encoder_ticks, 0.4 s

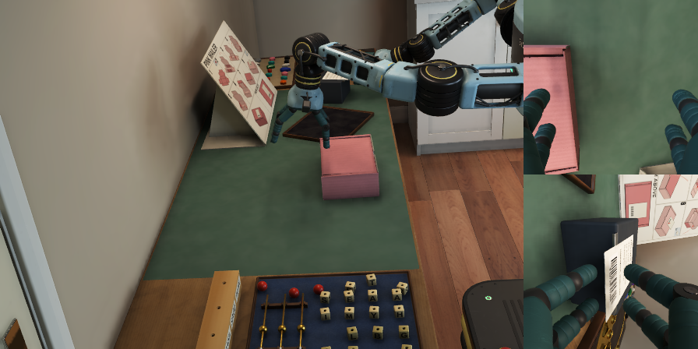R joints 61 103 -89 123 -11 -34 105, 502 -479 881, 90 -22 -38, 37 -9 93, 23, tips 18 -20 131, 19 20 131, -19 20 131, -19 -20 131. L joints 92 11 -75 46 74 -93 -144, 651 115 947, 20 1 -98, 98 3 20, 110, tips 19 63 131, 19 -63 131, -19 -63 131, -19 62 131. Torso joints 603. Base. Camera 536 1602 1640, 13 -88 -46, -99 -9 -11
2737,3215,1031,3449,1925,1662,3248,23,18,-20,131,19,20,131,-19,20,131,-19,-20,131,3090,2172,1193,2577,2884,993,405,110,19,63,131,19,-63,131,-19,-63,131,-19,62,131,603,0,0,2048

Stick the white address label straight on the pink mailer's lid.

2737,3199,1037,3431,1934,1665,3241,18,18,-15,131,19,16,131,-19,15,131,-19,-15,131,3090,2172,1193,2576,2884,993,405,110,19,63,131,19,-63,131,-19,-63,132,-19,63,131,603,0,0,2048
